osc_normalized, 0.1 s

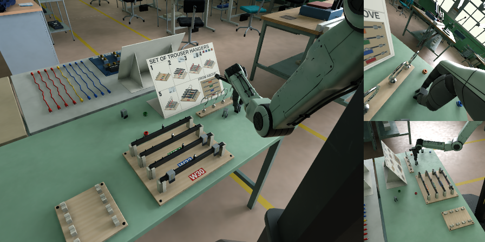R 678 58 41, 0 0 -100, 73 -69 0, 5, tips 20 37 148, 22 69 150, 8 52 82, -14 49 72. Base. Camera -300 274 709, 77 6 -63, 10 -99 2

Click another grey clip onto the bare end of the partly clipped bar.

[0.000, 0.003, 0.037, 0.000, 0.000, 0.000, 1.00, 0.000, 0.000, 0.000, 0.000, 0.000, 0.000, 0.000, 0.000, -0.012, 0.000, 0.003, -0.009, 0.000, 0.000, 0.000]
